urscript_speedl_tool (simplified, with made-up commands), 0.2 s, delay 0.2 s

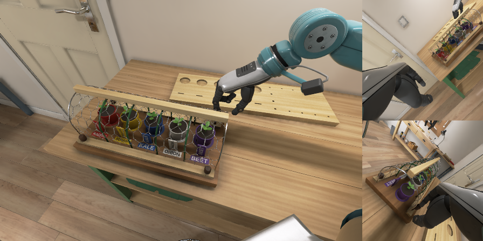R 124 302 290, 0 100 0, -98 0 18, 15, tips 15 25 125, 15 68 126, 7 43 74. L -468 163 92, 0 100 0, -34 0 -94, 15, tips 15 -25 124, 15 -68 125, 6 -43 74. Base. Head -20 50. Camera 401, 0 77 64, 100 0 0

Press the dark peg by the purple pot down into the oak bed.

right: speedl(in_tool([0.005, -0.001, 0.037, 0.00, 0.00, 0.00]), a=5)
right: rq_move(214)
right: set_thumb([0.000, 0.000, 0.000])
right: set_index([0.000, 0.000, 0.000])
right: set_middle([0.000, 0.000, 0.000])
left: speedl(in_tool([0.000, 0.000, 0.000, 0.00, 0.00, 0.00]), a=5)
left: rq_move(214)
left: set_thumb([0.000, 0.000, 0.000])
left: set_index([0.000, 0.000, 0.000])
left: set_middle([0.000, 0.000, 0.000])
set_base([0.000, 0.000, 0.00])
set_head([0.00, 0.00])
